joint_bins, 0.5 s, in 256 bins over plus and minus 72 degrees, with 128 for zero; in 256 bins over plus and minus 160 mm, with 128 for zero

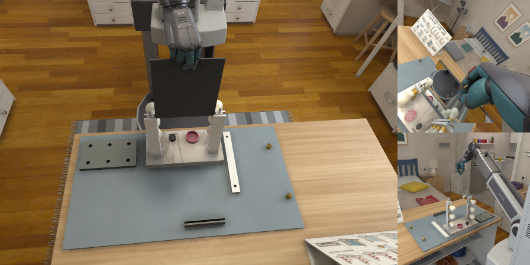R joints 3 123 150 13 -89 -19, 651 23 495, 0 -1 -100, 94 33 0, 1, tips 15 39 122, 23 57 122, 5 52 122, -8 28 65, -17 30 56. Torso joints 638. Base. Camera 1184 1 973, -56 7 -83, 5 100 5

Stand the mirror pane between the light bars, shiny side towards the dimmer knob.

130 124 117 131 131 127 0 128 128 128 128 128 128 128 128 128 128 128 128 128 128 128 128 128 128 128
